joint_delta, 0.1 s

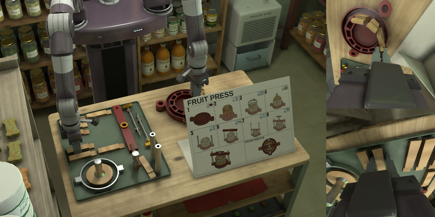R joints 13 59 25 67 1 29 76, 502 -292 901, 0 1 -100, -100 -2 0, 31. L joints 3 46 7 101 -1 25 102, 472 207 1010, 2 1 -100, 97 23 2, 9. Torso joints 858. Base. Camera 1648 -333 2173, -68 23 -69, 32 95 1

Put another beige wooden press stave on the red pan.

R497500497498495506507473 L505520506491513489478514 T498 B500500500
